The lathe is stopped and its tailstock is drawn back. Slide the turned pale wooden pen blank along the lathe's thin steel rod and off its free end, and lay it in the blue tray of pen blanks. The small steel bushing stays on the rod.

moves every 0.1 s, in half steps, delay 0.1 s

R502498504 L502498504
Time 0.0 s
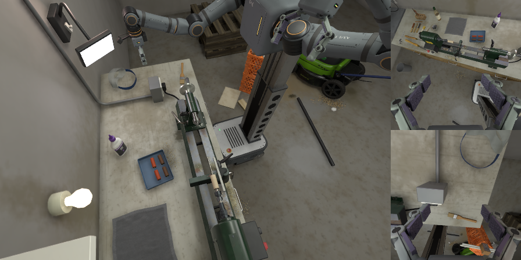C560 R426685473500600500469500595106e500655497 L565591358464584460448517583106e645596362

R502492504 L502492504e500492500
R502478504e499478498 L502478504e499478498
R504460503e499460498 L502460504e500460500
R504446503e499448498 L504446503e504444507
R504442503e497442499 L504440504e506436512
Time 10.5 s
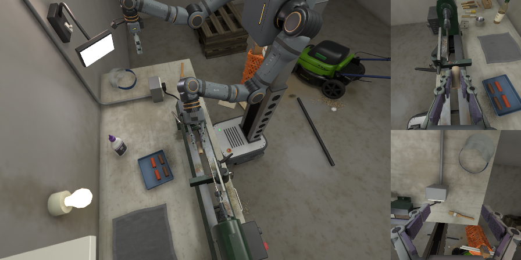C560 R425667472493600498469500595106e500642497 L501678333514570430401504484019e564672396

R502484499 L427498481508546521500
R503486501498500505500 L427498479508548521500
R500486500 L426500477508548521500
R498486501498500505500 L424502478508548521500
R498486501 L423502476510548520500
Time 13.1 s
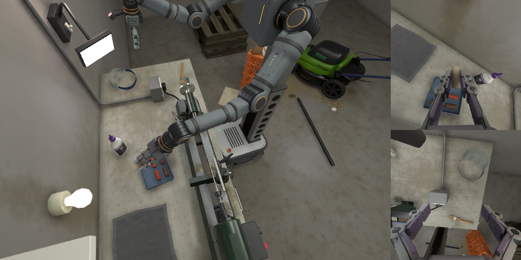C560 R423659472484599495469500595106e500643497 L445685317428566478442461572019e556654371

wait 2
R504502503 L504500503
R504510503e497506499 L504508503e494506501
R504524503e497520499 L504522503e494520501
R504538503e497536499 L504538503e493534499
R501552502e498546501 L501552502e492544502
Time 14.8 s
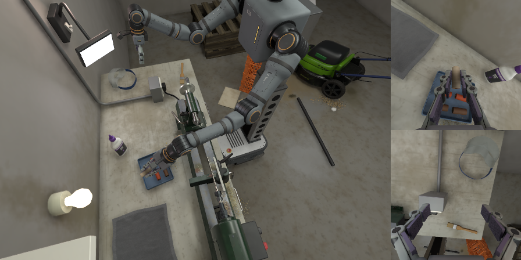C560 R423684472483598495469500595106e500667497 L445710317428566478442461572019e556678372

R504550503e497548499 L504550503e493548499
R504548503e497548499 L504546503e493548499
R503550501e497548499 L503548501e493548499
R503546501e495546498 L501544502e493548499
R501536502e495540498 L501536502e493544499
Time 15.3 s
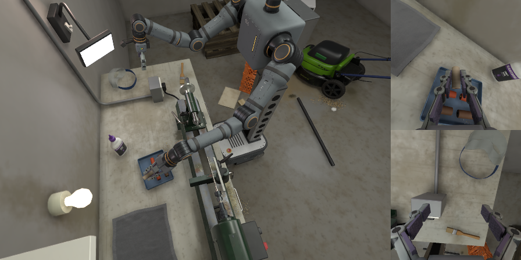C560 R423695472483598495469500595106e500678497 L446721317428566478442461572019e556689372

R502522504e495524498 L502520504e495530498
L504506503
hold
hold
hold
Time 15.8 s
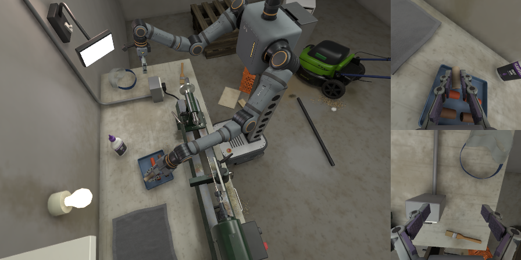C560 R423700472484598495469500595106e500684497 L445726317428566478442461572019e556695371

hold
hold
L499510503
L497522504501498502500
L498534505
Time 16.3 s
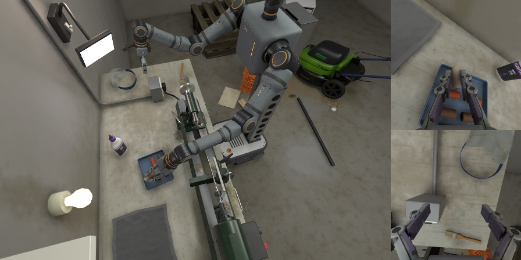C560 R423700472484599495469500595106e500684497 L445726317428566478442461572019e556695372

L500538504
L502536504500498500500
L502528504
L504516503
hold
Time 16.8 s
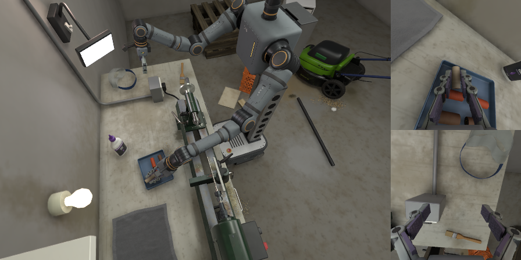C560 R423700472484598495469500595106e500684497 L445733317428566478442460571019e555696373

hold
hold
hold
L503498501500500500510
L503498501499500498505
hold
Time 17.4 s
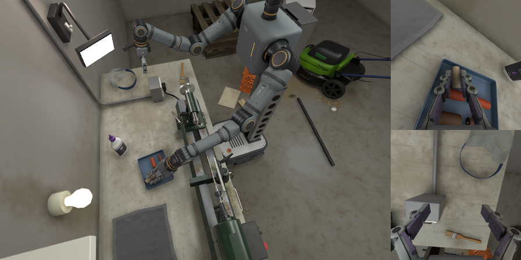C560 R423700472484598495469500595106e500684497 L445735317428566478442460571019e555696373

hold
L502500504
hold
L502496504
L503486501
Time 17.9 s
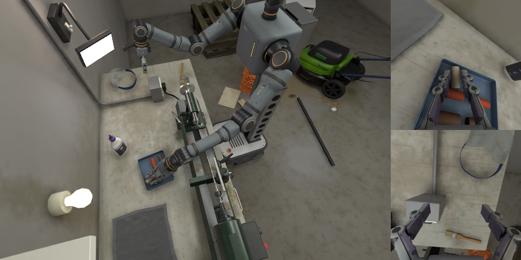C560 R423700472484598495469500595106e500684497 L445735317429566477441461571024e555696373

L505472497
L511448495
L517428494501500502525
L522412500
L522408504500500500531
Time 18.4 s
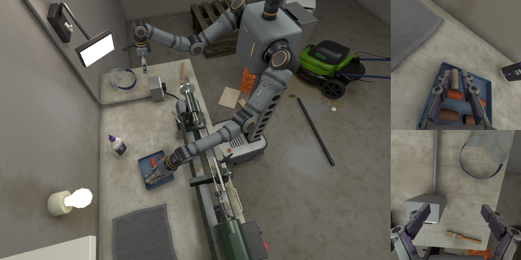C560 R423700472484599495469500595106e500684497 L446730316429566477441461571024e557696372

L519420506
L514438506
L509462504
hold
hold
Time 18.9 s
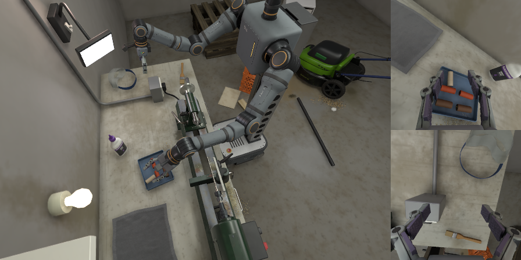C560 R423700472484599495469500595106e500684497 L449714316429566477441461571055e559695369

hold
hold
hold
hold
hold
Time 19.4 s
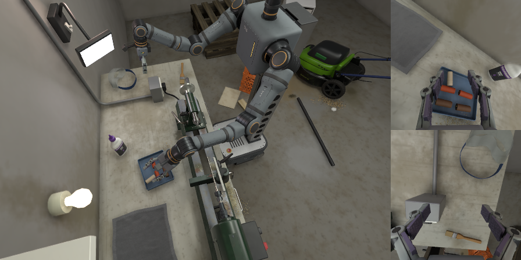C560 R423700472484598495469500595106e500684497 L449713317429566477441461571055e559695369

hold
hold
hold
hold
hold
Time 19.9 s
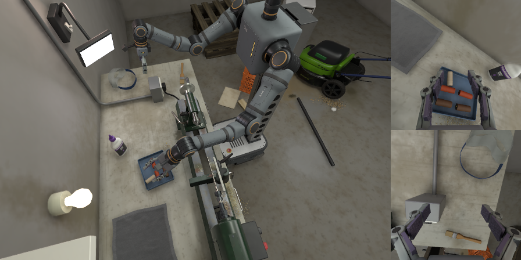C560 R423700472484598495469500595106e500684497 L449713317429566477441461571055e559695369

done
